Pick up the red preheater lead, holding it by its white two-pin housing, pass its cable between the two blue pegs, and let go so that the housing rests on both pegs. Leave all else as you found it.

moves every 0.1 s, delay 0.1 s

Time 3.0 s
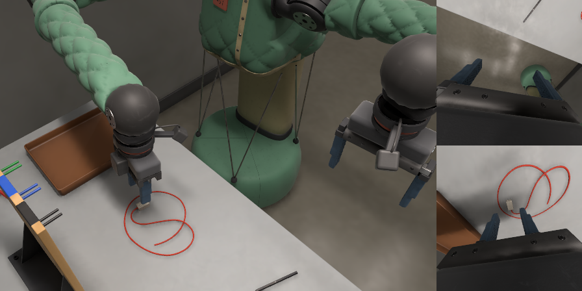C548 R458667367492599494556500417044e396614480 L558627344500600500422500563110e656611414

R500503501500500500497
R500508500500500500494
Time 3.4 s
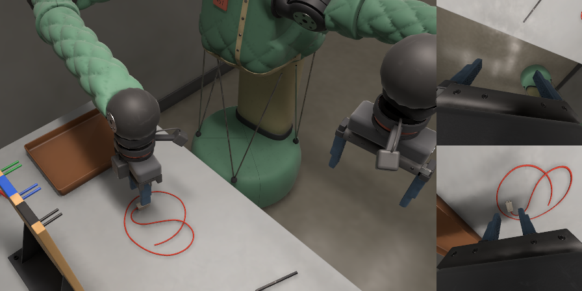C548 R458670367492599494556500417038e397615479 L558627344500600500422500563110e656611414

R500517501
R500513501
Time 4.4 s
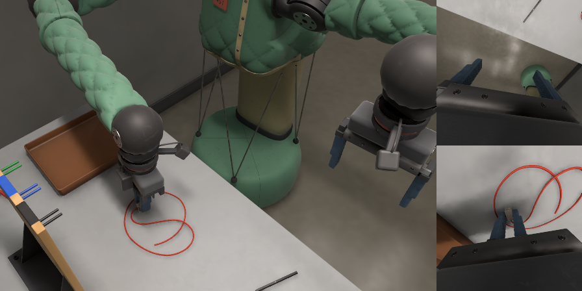C548 R458678367491599494556501417013e397619478 L558627344500600500422500563110e656611414

hold
hold
R500491501499502499500
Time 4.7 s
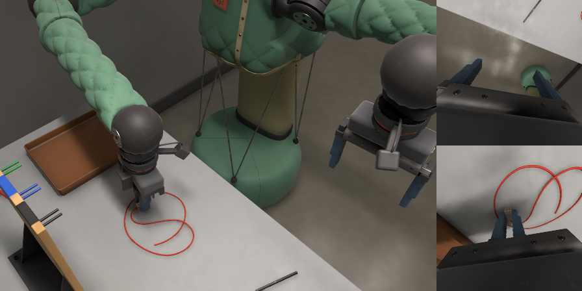C548 R458678367491599494556501417013e397619478 L558627344500600500422500563110e656611414

R500483501499506499500
R499476500498518499500
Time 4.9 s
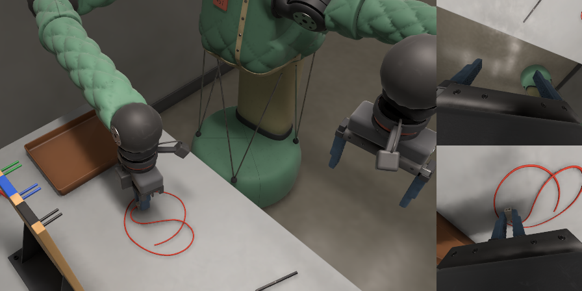C548 R458676367491599494554500416013e396619479 L558627344500600500422500563110e656611414

R498473499497531498500
R497475499496538498500
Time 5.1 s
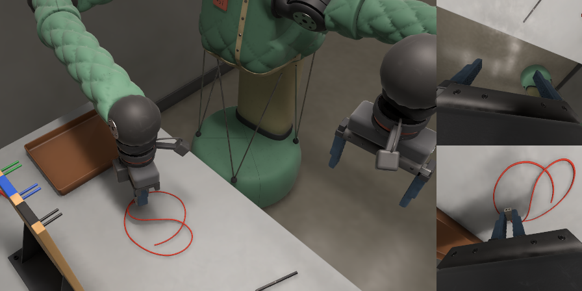C548 R457671366491599494539498408013e397616479 L558627344500600500422500563110e656611414

R497480500496540498500
R498482499496541498500
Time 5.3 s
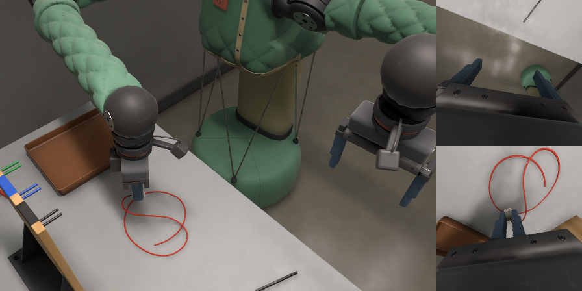C548 R457666366491599494510495401013e397613479 L558627344500600500422500563110e656611414

R497482498496541497500
R497483498496541497500
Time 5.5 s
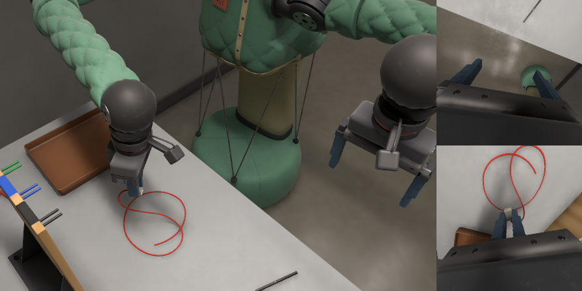C548 R456662365491599494479492403013e398611479 L558627344500600500422500563110e656611414

R496483498496541498500
R496483498496540498500e511491495
